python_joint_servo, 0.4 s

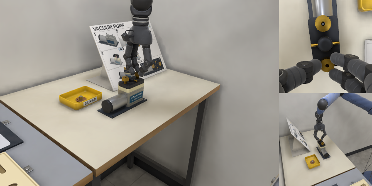R joints 118 30 -112 97 -81 23 147, 801 -158 129, 0 0 -100, 99 12 0, 13, tips 0 -18 176, 15 17 177, -15 17 178. Torso joints 567. Base. Camera 71 351 444, 74 -53 -42, -56 -83 5
arm.servo_j([2.059, 0.525, -1.950, 1.687, -1.405, 0.393, 2.564])
arm.gripper.move(0.013)
arm.move_thumb(0.000, -0.018, 0.176)
arm.move_index(0.015, 0.017, 0.177)
arm.move_middle(-0.015, 0.017, 0.178)
torso.move(0.567)
base.move(0.000, 0.000, 0.000)

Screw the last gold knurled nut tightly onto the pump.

arm.servo_j([2.085, 0.518, -1.985, 1.692, -1.378, 0.412, 2.475])
arm.gripper.move(0.019)
arm.move_thumb(0.000, -0.022, 0.176)
arm.move_index(0.015, 0.021, 0.177)
arm.move_middle(-0.015, 0.021, 0.178)
